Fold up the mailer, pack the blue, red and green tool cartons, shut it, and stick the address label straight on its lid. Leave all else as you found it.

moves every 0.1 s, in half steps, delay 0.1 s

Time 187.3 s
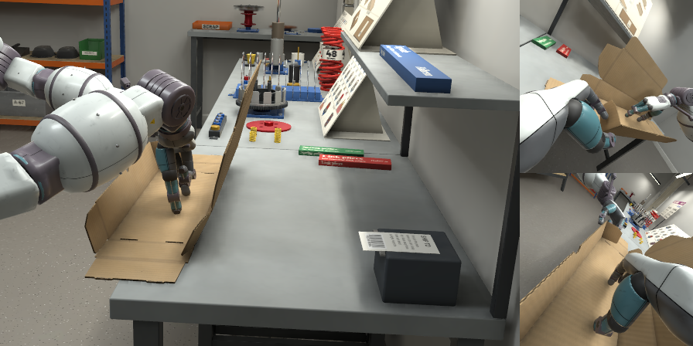C517 R460614585513599499507500600054t520506653i520608654m509554591e382588479 L439608646494531405400500507020t522471653i523415654m509445593e312575739

L508504462t502478494i503521494e517504499
L506502473t503476493i504523492m500500496e513502499
L508500484i503515494m500500496e510502499
L509502489t503483495i502513496m500500496e508502498
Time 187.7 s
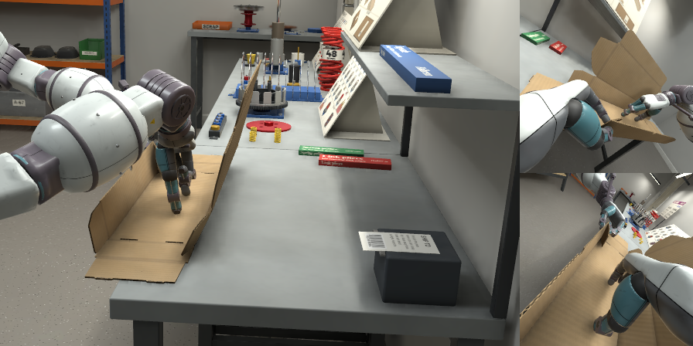C517 R460614585513599500507500600055t520506653i520608654m509554591e382588479 L440608639494531405400500506000t522454649i525433650m509446589e316576739

L509502487t503481494i502514495m500500496e508502498
L508502484t504479493i503516494m500500496e508502498
L507504481t504477491i503519492m500500496e508504498
L505504482t504476491i504522491m500499497e508504498
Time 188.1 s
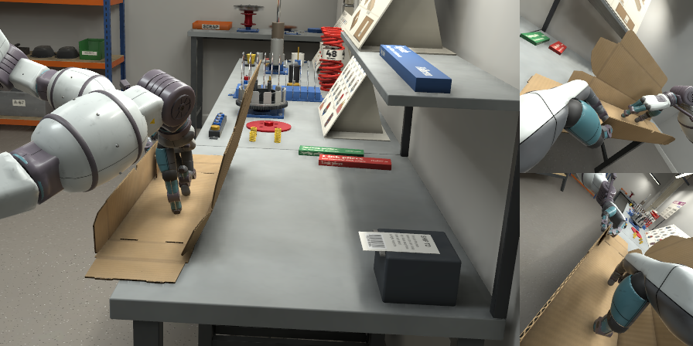C517 R460614585513599500507499600055t520505653i520607654m509554591e382588479 L441608639494531405400500506000t521453650i525434651m509446583e317576739

Lt503474490i504522490m500499498e506504499
Lt504473489i505523489m500499498
Lt504476490i504521490
Lt503480493i503517493
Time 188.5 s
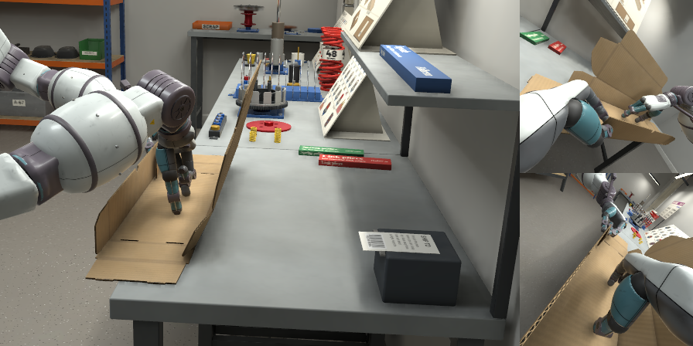C517 R460614585513599500507499600056t519504653i520605654m509554591e382588478 L441608638494531405400500506000t522453650i525434651m509445580e317576740

Lt503481494i503515494
L503504488t502486496i502511496
L508504505t501495498i501504498
L515504529t500499500i500501500
L518504554t500499499i500500499
L520504572e490498501
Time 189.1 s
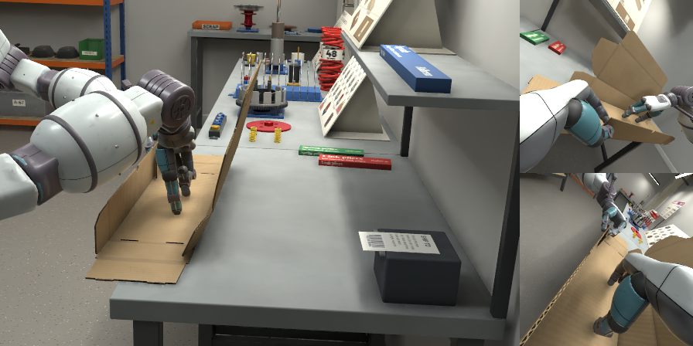C517 R460614584513599500507499600055t519505653i520607654m509554591e382588478 L442608640494531405400500507000t522456652i526434652m509445579e317576739

L540504575t500497498i500499500e511500498
L565502570t500504501i499493502m500500502e538508493
L588500563t499510502i497487503m500500505e561514489
L597500560t499508502m500501505e575514486
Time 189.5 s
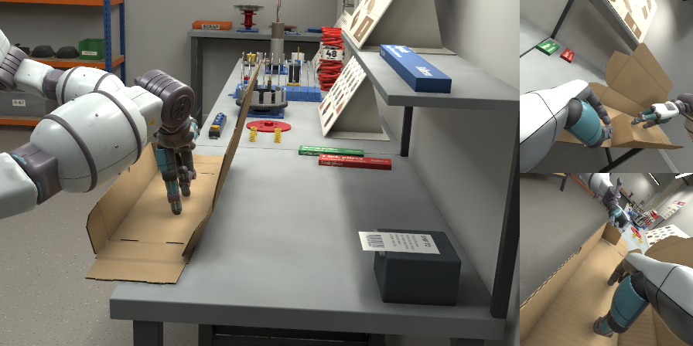C517 R460614585513599500507499600055t519505653i520606654m509554591e382588478 L449608654494531405400500506000t522455651i525432652m509445580e319577738

L603498554t499508502i498490502m500501509e583514482
L605500543t500503501i499496501m500500505e587514475
L609502522t500505501i499495501m500499504e596516469
L614502506t501501500i500499500m500500503e601514460
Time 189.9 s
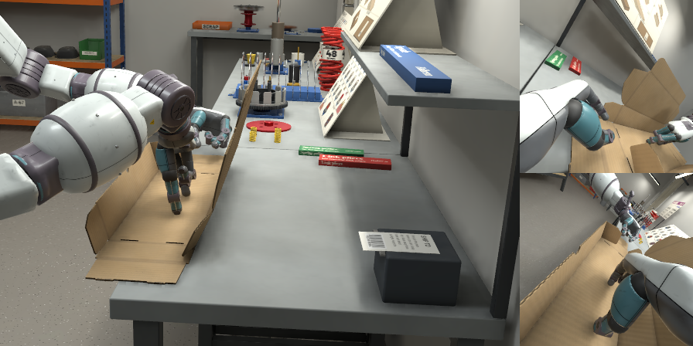C517 R460614585513599500507499600055t519504653i520606654m509554591e382588478 L470607665493530405400500507012t521465653i523419655m509446589e336581734

L616506496t500504500i499496500m500500503e606512453
L614504489t500501500i500500499e603508450
L583506470502498501500t500504500i500497500m500500502e576506458
L547508452e542508472
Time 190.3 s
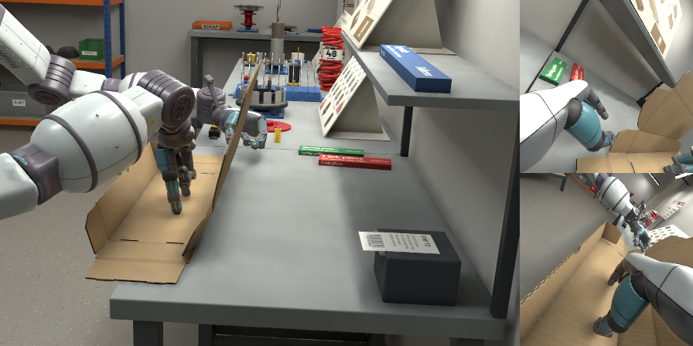C517 R460614585513599500507499600055t519504653i520606654m509554591e382588478 L495607665493530405400500507017t521468653i523416654m509445592e362584722

L505510444e499510490
R498532499 L473510445e472510506
L450506456e449506520
L440504464e443504526
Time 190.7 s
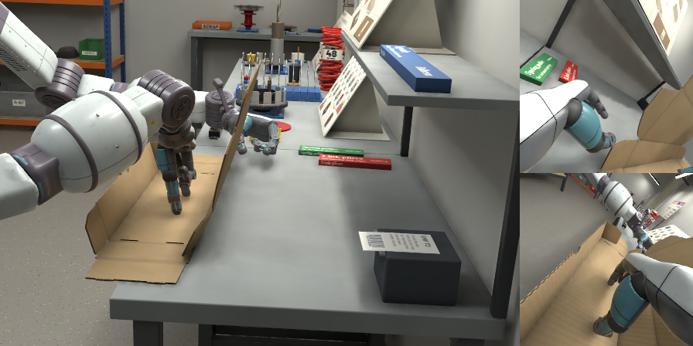C517 R460614585513599500507499600055t520504653i520606654m509554591e382588478 L496608655493531405400500507021t521471653i523414655m509446593e361585721

L450502456e455504519
L466506445t500497500i500502500e474506507
L481504445t501497500i500503500e489506498
L490504453t501491498i501509498m500500497e495506497
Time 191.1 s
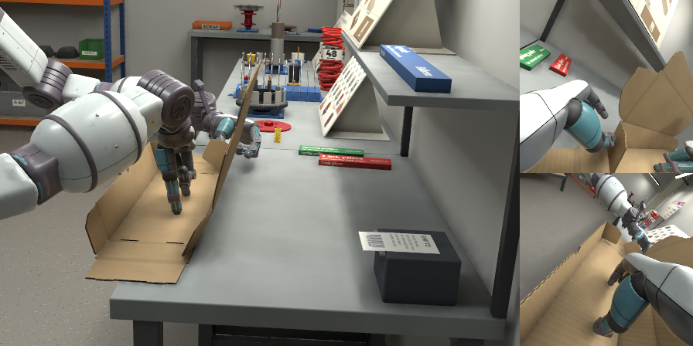C517 R460614585513599500507499600055t519504653i520606654m509554591e382588478 L485608646494531405400500506019t521469653i523414655m509446593e353586725

L492504460t502481495i503519495m500501496e498504496
L492504464t502478494i503521494m500501496e498504496
L494502475t502485496i502513496m500500496e497502498
L495502482t502488497i502512496m500500496e497502501
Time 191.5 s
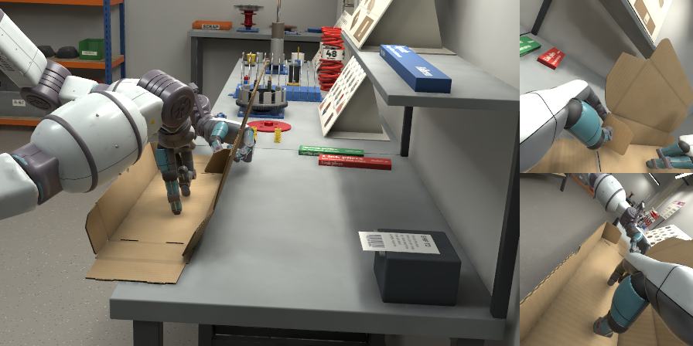C517 R460614585513599500507499600055t519504653i520606654m509554591e382588478 L483608637494531405400500506000t522454650i525428652m509446589e352586724

L496504488t502489497i502512496m500500496e497502501
L495504485t502488496i502514495m500500496e498502499
L495504482t502487496i503516495m500499497e497502498
L494506480t502485495i503517494e498504496
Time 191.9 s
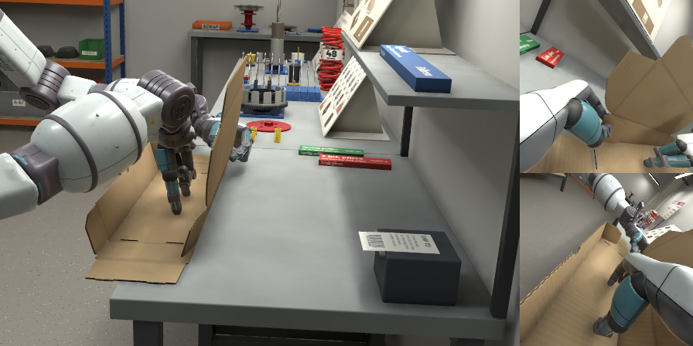C517 R460614585513599500507499600056t519504653i520605654m509554591e382588478 L481608636494531405400500506000t522451650i525430651m509446584e351586725

Lt503483494i503518493m500499499e499504497
L498506485t502487496i502514495
L496506500t501496499i501505499
L494506520t500501500i501500500m500501501
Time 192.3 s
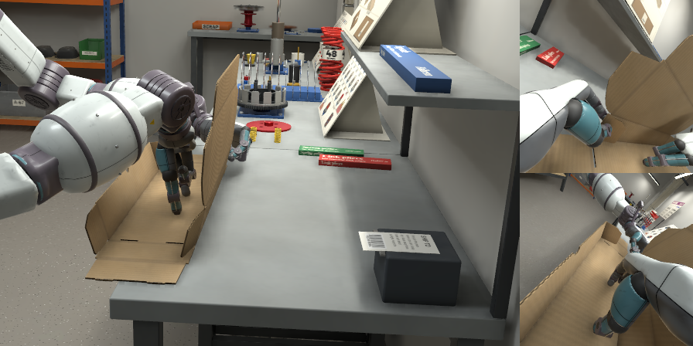C517 R460614585513599500507499600056t519503653i520605654m509554591e382588478 L481608636495531405400500506000t521451650i525430652m509445582e350586725

L495508544i500500499
L500506564501502498500t499499500i500502499
L492498573508510498500t500499500i500503499
L478490571519518496500t500506501i500497501m500500502e498452541
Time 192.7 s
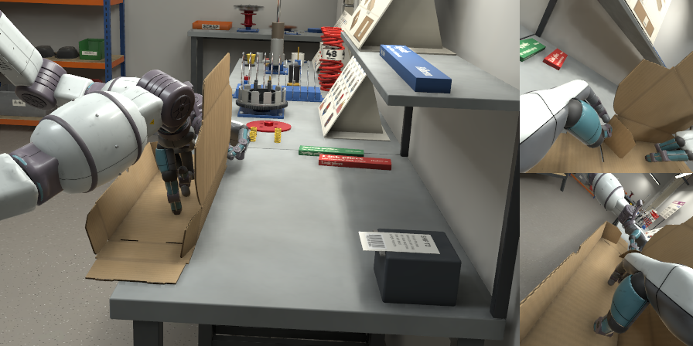C517 R460614584513599500507499600055t519505653i520607654m509554591e382588478 L479608643494531405400500507000t521451650i525429652m509446583e348586727

L466482568530526493500t500511502i499491502m500501504e502432553
L454478565536532492500t500509502i499493502m500502505e503426554
L451476561539536491500t500510502i498492501m500501504e506424551
L455478556537538490500t500505502i499496501m500500503
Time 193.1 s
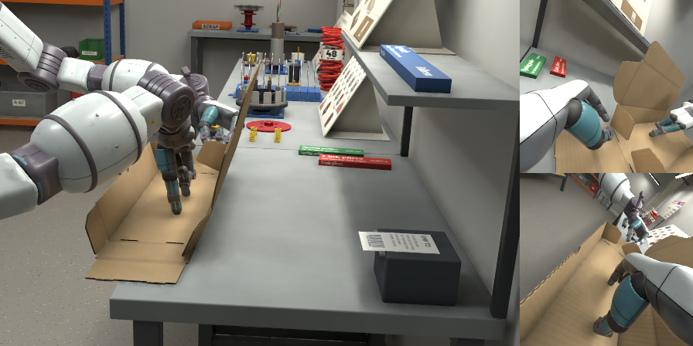C517 R460614585513599500507499600055t519505653i520606654m509554591e382588478 L471605658481549415403502523004t521460652i524423654m509447587e347574736

L462484545523536479500t500506501i499494501m500500503
L470490536507534467500t500502500i499498500m499499503
L476496527497532460500t500504500i499496500
L482496521494532458500t500501500i500499500m500499502
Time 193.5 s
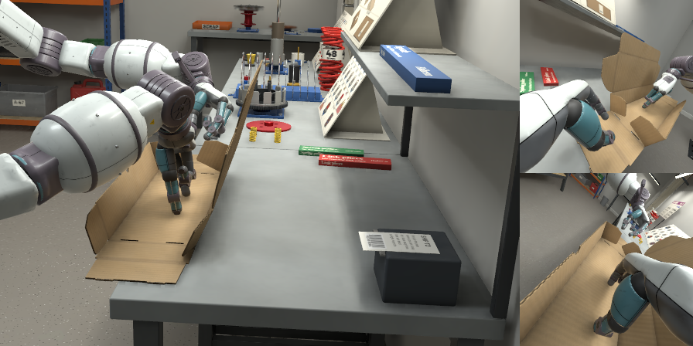C517 R460614585513599500507499600055t519505653i520606654m509554591e382588478 L462602668472566431412511547014t521467653i523417655m509447591e346566742

L484496518494532458500t500503500i499497500m500499501
L485496519494532458500i500499500
L484496521494534458500t501503500i500497500e506524483
L483498520494534458500i500499500e511520483
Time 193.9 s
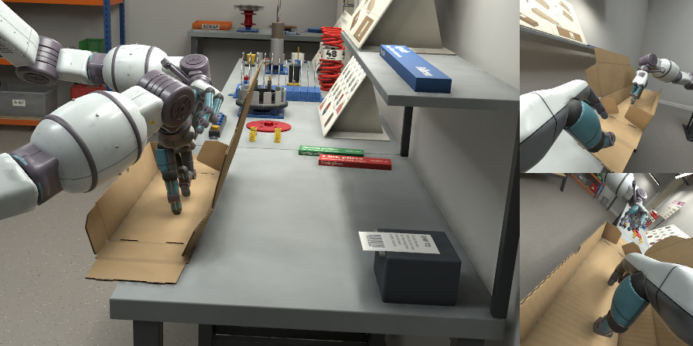C517 R460614585513599500507499600055t519505653i520606654m509554591e382588478 L458600673479572434432538563019t521469653i522414655m509446593e344572738

L484496518494532458500t500503500i499498500e511520483
L484496518494532458500t500502500e514520483
L483498520494534458500t500502500i500498500e515518484
L484498521494534458500i500498500e517514485
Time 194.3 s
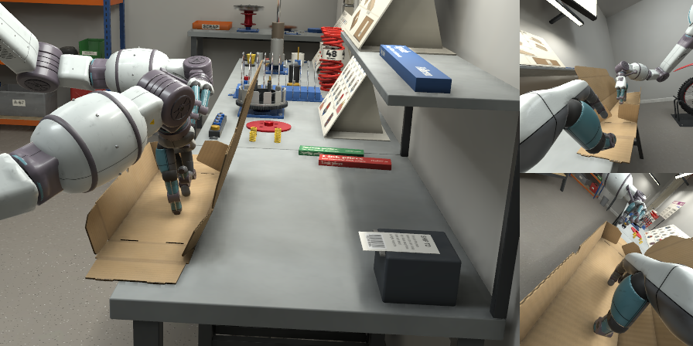C517 R460614585513599500507499600055t519505653i520606654m509554591e382588478 L454599677487574434463558573023t521472653i522412655m508446593e345576735

L485498519494532458500t500502500i500498500e519510486
L486498517494530461500
L491500511496520476500
L500502504
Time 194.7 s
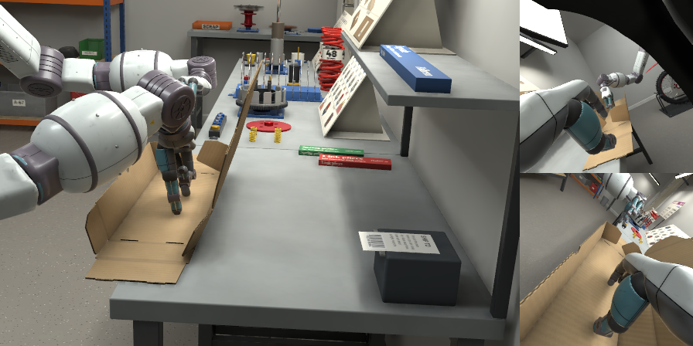C517 R460614585513599500507499600055t519505653i520606654m509554591e382588478 L450598681496574433500567574025t521474653i522410655m508446593e348579732

hold
hold
L501528498
L499552497
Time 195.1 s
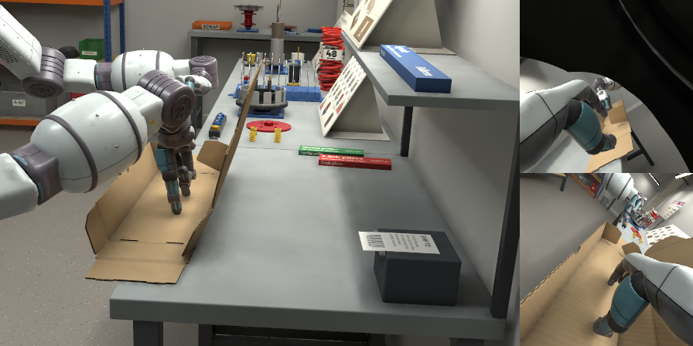C517 R460614585513599500507499600055t519505653i520606654m509554591e382588478 L449598682496574433504567574026t521474653i522410655m508446593e348579732

L499566494
L500564496502502501500
L499564494
L500558493
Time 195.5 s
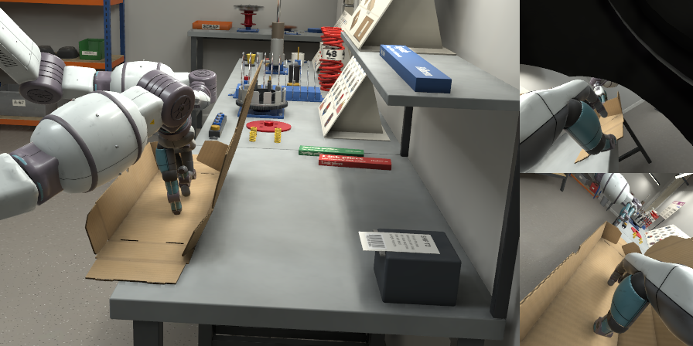C517 R460614585513599500507499600055t519505653i520606654m509554591e382588478 L449609681495574433505567574026t521474653i522410655m508446593e348583729

L499538483e494508494
L499514471
L499500464
L501498465
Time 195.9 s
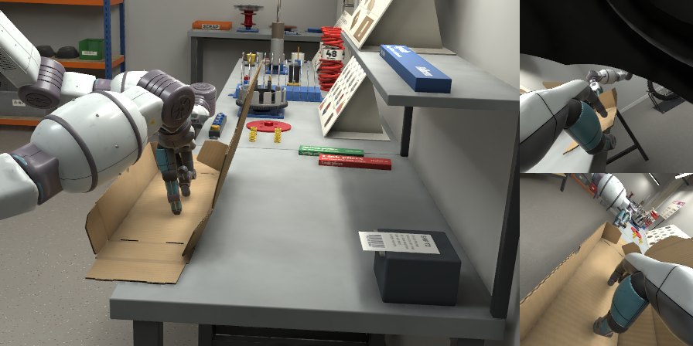C517 R460614585513599500507499600055t519504653i520606654m509554591e382588478 L448616677495574433505567574026t521474653i522410655m508446593e348585727

L503482476498500499500
L503466488496500500500
L503454492494498501500
L505452489494500501500
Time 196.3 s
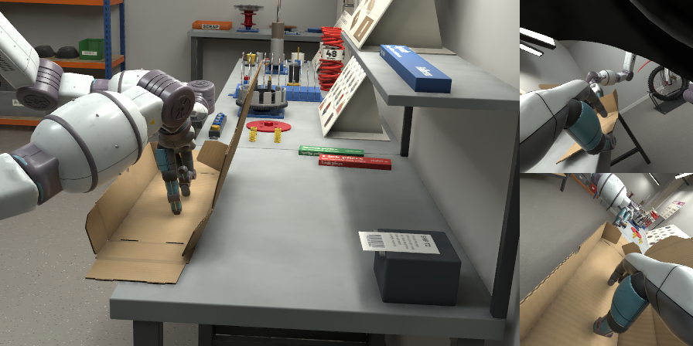C517 R460614585513599500507499600055t519504653i520606654m509554591e382588478 L448611672495573432505568573026t521475653i522410655m508446593e347586727

L512446477e508490505
L519440467e516488505
L521438459
L521442452503500499500
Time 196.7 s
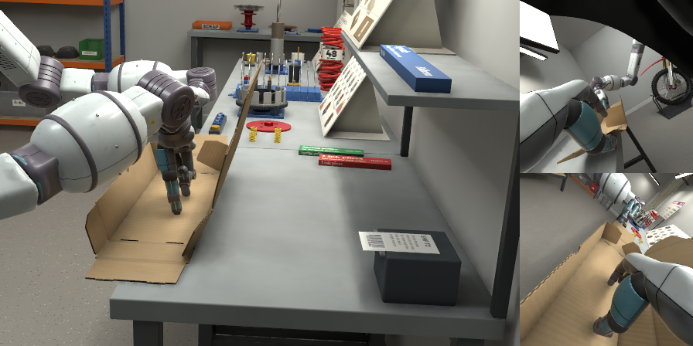C517 R460614585513599500507499600055t519504653i520606654m509554591e382588478 L449600667495572431505569572027t522476653i522410655m508446593e349584728

L522448443507498500500
L522456436512498500500t499498500
L522460431513500499500
L522466429513500499500e539488494
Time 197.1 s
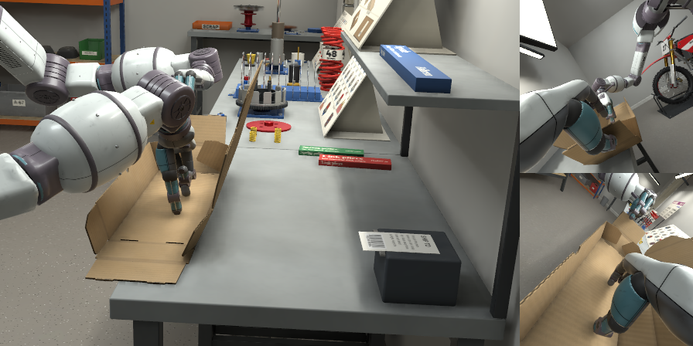C517 R460614585513599500507499600055t519504653i520606654m509554591e382588478 L453589656495576435505565576027t522476653i522410655m508446593e354583727

L518476424515500498500t499497500
L513486420517500499500
L509492418517498499500
L508498417517498499500
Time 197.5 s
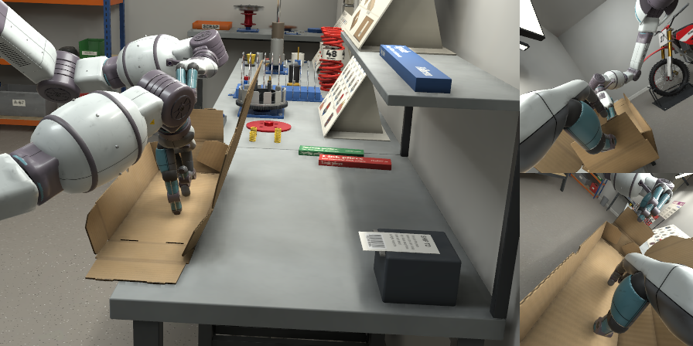C517 R460614585513599500507499600055t519504653i520606654m509554591e382588478 L456584641495583445506555583026t521474653i522410655m508446593e363580725

L504510419517500496500t500499500
L500520422515500498500
L498526432514500500500
L499528445513500499500
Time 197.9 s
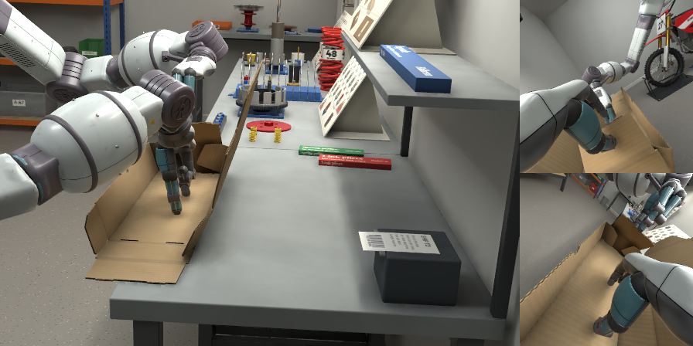C517 R460614585513599500507499600055t519504653i520606654m509554591e382588478 L456585624497590456506544590028t521476654i522410655m508446593e370581720

L500530455511500498500
L501528461510500499500e515500488
L502520475t501497499
L503508495
